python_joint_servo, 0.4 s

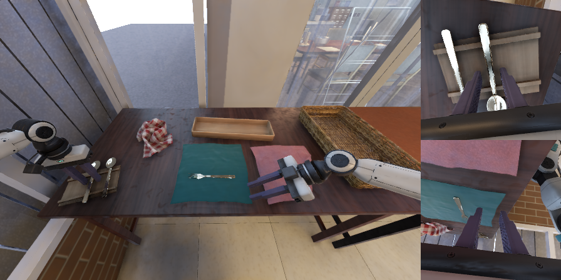R joints 62 71 -87 112 121 -44 -73, 378 -150 56, 1 75 -66, -100 2 0, 34. L joints 61 72 -71 85 82 -81 29, 444 481 20, -1 0 -100, -28 96 0, 37. Torso joints 360. Base. Head 0 45. Camera 152 0 532, 71 0 -70, 0 -100 0
right.servo_j([1.074, 1.232, -1.521, 1.952, 2.113, -0.775, -1.280])
right.gripper.move(0.034)
left.servo_j([1.057, 1.249, -1.242, 1.489, 1.433, -1.405, 0.513])
left.gripper.move(0.037)
torso.move(0.360)
base.move(0.000, 0.000, 0.000)
head.move(-0.002, 0.778)

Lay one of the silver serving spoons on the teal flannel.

left.servo_j([1.059, 1.248, -1.241, 1.488, 1.433, -1.408, 0.512])
left.gripper.move(0.000)
